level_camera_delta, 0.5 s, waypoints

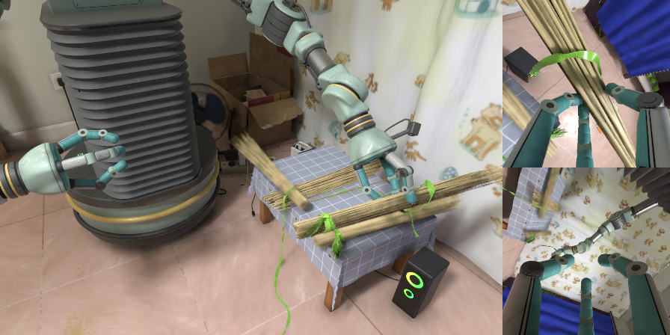R -260 304 509, 86 0 51, 0 -100 -1, 42, tips 0 -29 147, 25 15 147, -25 14 147. L 283 409 488, 38 68 -62, 21 -72 -66, 28, tips 0 41 147, 8 -10 147, -8 -10 147. Camera 834, -1 56 83, 100 2 0

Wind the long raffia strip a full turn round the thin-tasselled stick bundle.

R499499501500500500501t500499500i501500500m500500500 L495540510500500500486t500470490i487520488m515518488
